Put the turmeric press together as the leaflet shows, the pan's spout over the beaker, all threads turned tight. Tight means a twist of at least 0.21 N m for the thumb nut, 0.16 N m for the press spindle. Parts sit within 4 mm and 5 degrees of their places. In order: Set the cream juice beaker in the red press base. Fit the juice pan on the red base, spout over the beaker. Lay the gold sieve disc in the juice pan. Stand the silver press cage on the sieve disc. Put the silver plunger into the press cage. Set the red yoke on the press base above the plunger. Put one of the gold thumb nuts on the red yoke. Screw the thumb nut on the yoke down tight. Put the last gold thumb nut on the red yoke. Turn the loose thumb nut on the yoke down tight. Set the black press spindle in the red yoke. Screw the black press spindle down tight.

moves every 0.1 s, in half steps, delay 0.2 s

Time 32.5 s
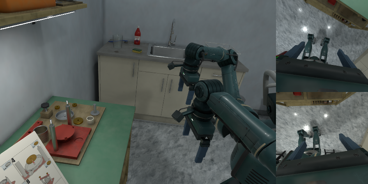C529 R562605430501600500491500600110e621568473 L553611358500600501492499600110e581569290

hold
R500496500 L500496500
R500488500e500488500 L500488500e500488500
R500476500e500474500 L500476500e500474500
R500462500e500462500 L500462500e500462500
R500452500e499456498 L500452500e501458502
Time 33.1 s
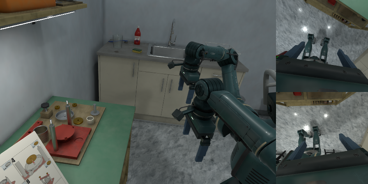C529 R562603430501600500491500600110e621567473 L553609358500600501492499600110e581568290

R500446500e499454496 L500446500e501454502
R500452500e499456498 L500452500e501456502
R500458500e500458500 L500458500e500458500
R500460500e500458500 L500460500e500458500
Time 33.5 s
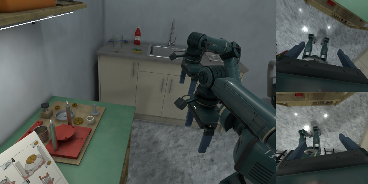C529 R562592430501600500491500600110e621558473 L553599358500600501492499600110e581559290

R500458500e500458500 L500458500e500458500
R500460500e500458500 L500460500e500458500
R500458500e500458500 L500460500e500458500
R500458500e500458500 L500458500e500458500
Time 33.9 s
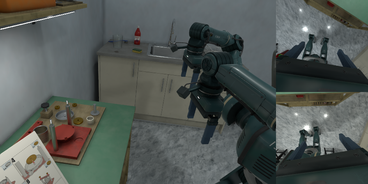C529 R562584430501600500491500600110e621549472 L553590358500600501492499600110e581551290

R500458500e500458500 L500458500e500458500
R500460500e500458500 L500460500e500458500
R500460500e500458500 L500460500e500458500
R500458500e500458500 L500456500e500458500
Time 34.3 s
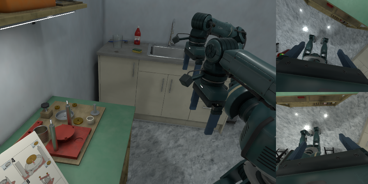C529 R562575430501600500491500600110e621540472 L553581358500600501492499600110e581542290

R500456500e500458500 L500456500e500458500
R500460500e501458502 L500460500e500458500
R500468500e499460504 L500470500e498460499
R500480500e499472504 L500480500e497472497
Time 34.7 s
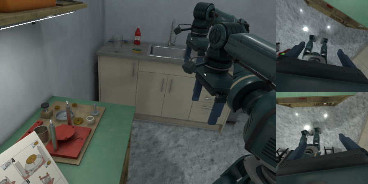C529 R562566430501600500491500600110e621532472 L553572358500600501492499600110e581533290

hold
hold
L500500500
hold
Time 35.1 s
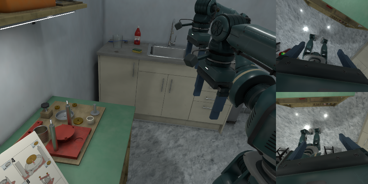C529 R562563430501600500491500600110e621526473 L553569358500600501492499600110e581527290

hold
B500500499
R500500500 B502499495
B506499488
B510498480
B513497473
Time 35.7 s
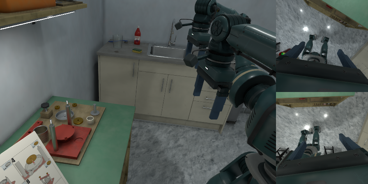C529 R563562430501600500491500600110e621526473 L553569359500600501492499600110e580527290

B516495466
B520494458
B523493451
B526493445
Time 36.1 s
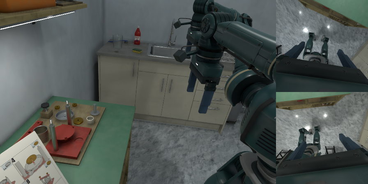C529 R563562437501600500499500600110e624526475 L548569366500600501499499600110e570527296

B528492440
B530491434
B533490429
B535489425
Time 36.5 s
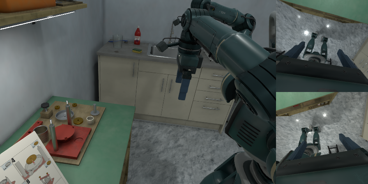C529 R564562451501600500514500599110e631526479 L539569383500600501515499599110e549527310

B537488422
B538488418
B539488415
B539487414
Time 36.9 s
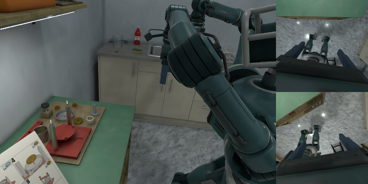C529 R570562469501600500535500594110e642526482 L531569408500600501536499593110e525527335

B540487414
B540487413
B540487414
B539487415
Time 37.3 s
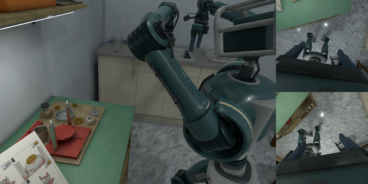C529 R582562488501600500557500582110e655526483 L529569439501600500558499581110e505527369

B538488417
B537488419
B536489422
B535490426
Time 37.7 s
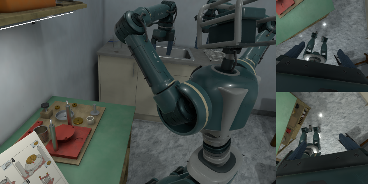C529 R598563503501600499576500565110e667526480 L534569469501600500576499564110e494527407

B533491430
B530491436
B527492442
B524493447
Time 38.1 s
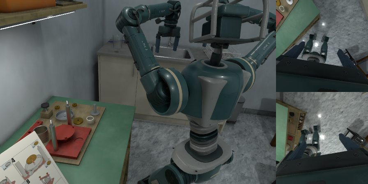C529 R615563513500600499588500547110e677526476 L545569494501600500589499546110e492527442

B522494453
B519494460
B515496468
B511497475
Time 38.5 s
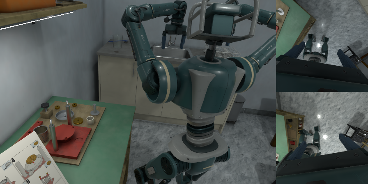C529 R628563518500600499595500532110e684526471 L556569510501600500595499532110e496527467

B508498483
B505499490
hold
hold
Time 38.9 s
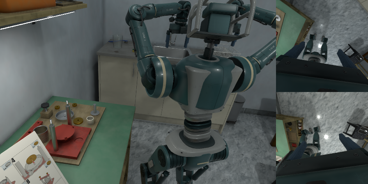C529 R635562519500600499597500525110e687526468 L563569517501600500597499524110e499527479

hold
hold
hold
E501500
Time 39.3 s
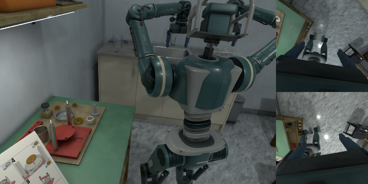C529 R635562519500600499597500524110e687526468 L563569517501600500597499523110e500527480

E511502
E533506
E562512
E593518
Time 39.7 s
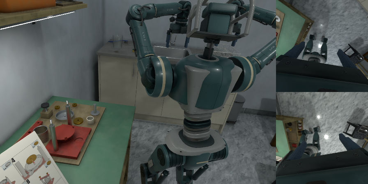C529 R636562519500600499597500524110e687526468 L563569517501600500597499523110e500527480

E621523
E643527
E659530
E667532
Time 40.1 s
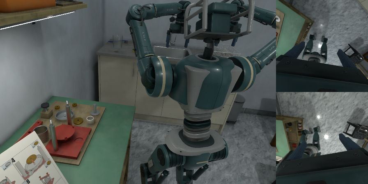C529 R636562519500600499597500524110e687526468 L563569517501600500597499523110e500527480

E667532
E659531
E644528
E621523
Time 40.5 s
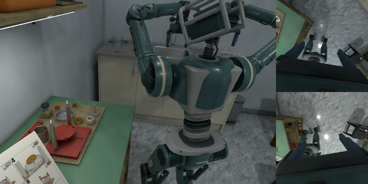C529 R636562519500600499597500524110e687526468 L563569517501600500597499523110e500527480

E593518
E560511
hold
hold
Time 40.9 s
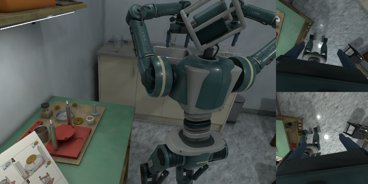C529 R636562519500600499597500524110e687526468 L563569517501600500597499523110e500527480

hold
hold
hold
hold
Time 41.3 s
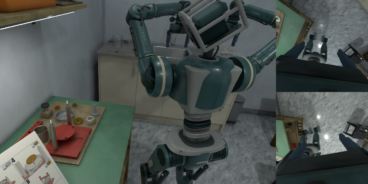C529 R636562519500600499597500524110e687526468 L563569517501600500597499523110e500527480

L498502500500500500460
L488506494500498500460
L474516488500494500460
L450530479500488500461
L428542469500484500500
L413550461500480500500e413518455
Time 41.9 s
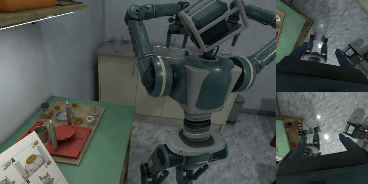C529 R636563519500600499597500524110e687526468 L561570516501600500597499525090e497527479

L407556459500478500500e413522447
L405556457500478500500e413532443
L405556459498480500500e417540441
L405558459498480500500e423544437
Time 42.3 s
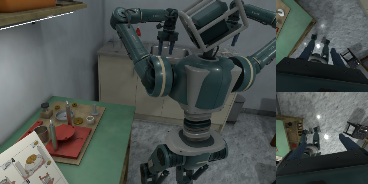C529 R636562519500600499597500524110e687526468 L544581509501600501592499538060e479531471

L407558459500478502500
L407558457500478502500
L407558459500478500500
L405560459498480500500
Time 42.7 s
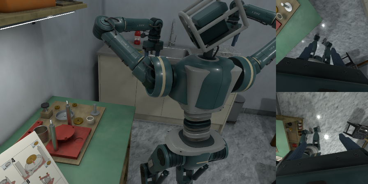C529 R636562519500600499597500524110e687526468 L524593500501600501585499552060e462541457

L407560459498480502500e453572415
L407558459500480502500e465576411
L407558459500480502500
L407560461500478502500
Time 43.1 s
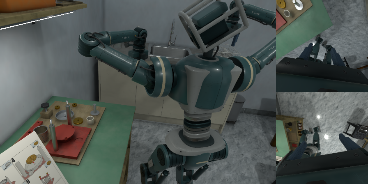C529 R635562519500600499597500524110e687526468 L504606492501600500576499565060e450557440

L407562461500478502500
L407562461500480502500
L407564461498480502500
L409564461498480502500
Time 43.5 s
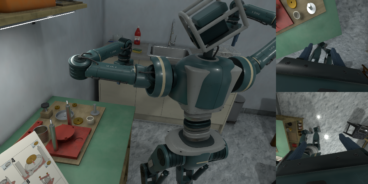C529 R636562519500600499597500524110e687526468 L485619484501600501565499576060e446576421

L409566461500480502500
L409568461500480502500
L411570463500480502500e527520444
L413572465500482502500
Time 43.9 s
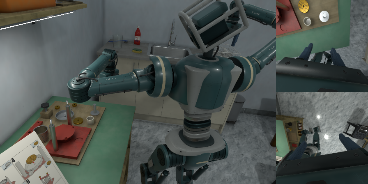C529 R636562519500600499597500524110e687526468 L467633475501600500554499584060e450591403

L420576469500484502500
L436582475500486502500
L454582483500490502500e504502494
L474566490e498494502
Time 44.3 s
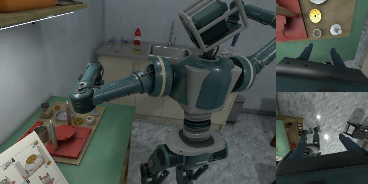C529 R636562519500600499597500524110e687526468 L449648468501600500542499591060e455594393

L488542498e494486506
L496522500
L500506502500498500500
hold
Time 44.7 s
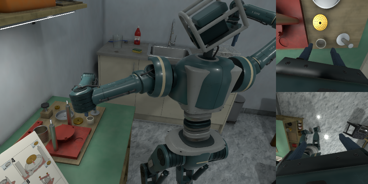C529 R636562519500600499597500524110e687526468 L443662465500600500538500593060e455593393

hold
L500500500
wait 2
L500506498
L500512496e498488500
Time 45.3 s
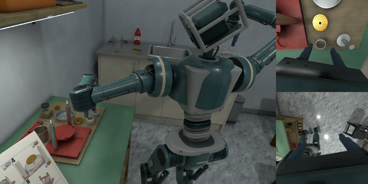C529 R636562519500600499597500524110e687526468 L443663465500600500537500593060e455592393

L500520494500502500500e496484504
L500526494e496488504
L500534496e494488508
L500538498e490482514
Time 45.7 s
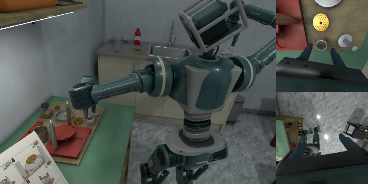C529 R636562519500600499597500524110e687526468 L443666464500600500538500593060e454590394

L500538500e488480518
L502532500e488482520
L500522500e492486514
L500514500e496494506
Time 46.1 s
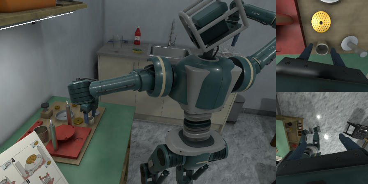C529 R636563519500600499597500524110e687526468 L443674464500600500538500593060e452587397

Le498496502
hold
hold
L502500500500500498476
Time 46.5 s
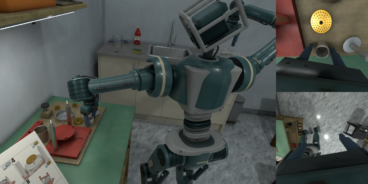C529 R636562519500600499597500524110e687526468 L443676464500600500537500593060e451585399

hold
L500500500
hold
hold
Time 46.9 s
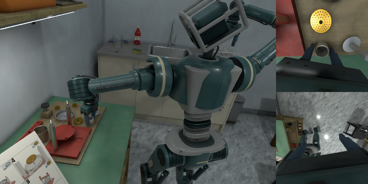C529 R636562519500600499597500524110e687526468 L443676464501600500537500593046e451585399

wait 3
L500492500
L498480498500498502500
L498456490500492500500
L498434478500486500500
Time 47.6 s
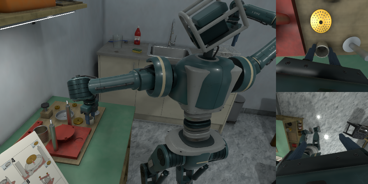C529 R636562519500600499597500524110e687526468 L443676464501600500537500593040e451585399

L495422458500480500500
L491422440500474500500
L489430422500472500500e559506419
L487442408500474500500e567508421
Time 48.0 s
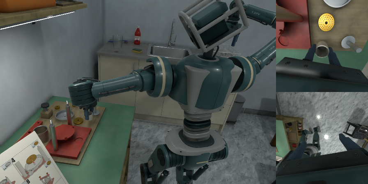C529 R636562519500600499597500524110e687526468 L442663459500600501529500596040e456585390

L486458400500472498500e571508427
L486474398498470498500e569504437
L487502406498470500500
L489530420498470500500
